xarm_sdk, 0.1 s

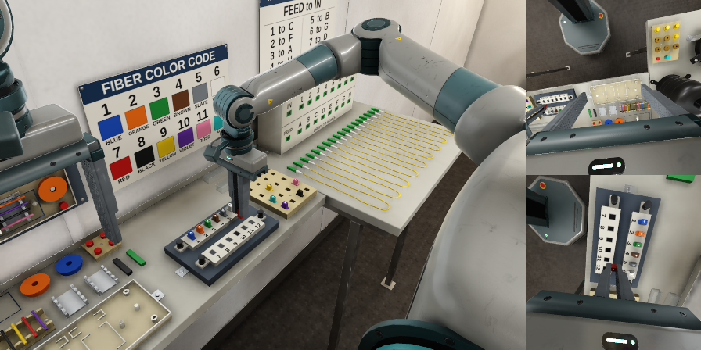R 574 -152 74, 0 -1 -100, 100 2 0, 12. L 453 260 316, 0 0 -100, 0 100 0, 128. Base. Camera 98 319 627, 54 -63 -56, -76 -65 0
right.set_servo_cartesian([574.2, -152.2, 74.2, -179.9, 0.3, 91.1])
right.set_gripper_position(76)
left.set_servo_cartesian([453.3, 259.8, 316.3, -180.0, -0.1, -179.9])
left.set_gripper_position(850)
base.move(0.0, 0.0, 0.0)

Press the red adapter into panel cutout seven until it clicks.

right.set_servo_cartesian([560.5, -82.6, 74.3, -180.0, -0.1, 91.1])
right.set_gripper_position(3)
left.set_servo_cartesian([453.4, 260.0, 316.3, -179.9, 0.0, -179.9])
